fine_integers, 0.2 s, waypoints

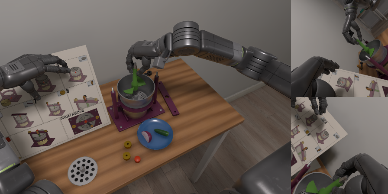R 534 72 226, 21 12 -97, 83 49 24, 7, tips 15 35 124, 24 58 125, 6 56 125, -10 43 55, -22 42 51. L 563 333 259, 32 -39 -87, -18 87 -45, 96, tips 15 12 123, 21 -106 124, 4 -106 125, -13 -107 122, -28 -104 102. Base. Camera 73 301 666, 57 -34 -75, -48 -87 2
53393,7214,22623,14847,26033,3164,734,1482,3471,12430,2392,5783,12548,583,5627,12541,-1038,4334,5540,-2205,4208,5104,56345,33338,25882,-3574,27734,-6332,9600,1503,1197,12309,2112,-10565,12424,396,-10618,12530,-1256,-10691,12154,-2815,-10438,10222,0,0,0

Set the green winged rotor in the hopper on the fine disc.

53396,7150,21220,14845,26036,3159,0,1682,4996,11879,2235,5096,12319,564,5021,12282,-1062,4370,5517,-2156,4180,5137,56312,33361,25921,-3572,27729,-6314,9600,1501,1194,12310,2112,-10562,12425,396,-10616,12531,-1257,-10692,12153,-2815,-10437,10222,3,-5,1
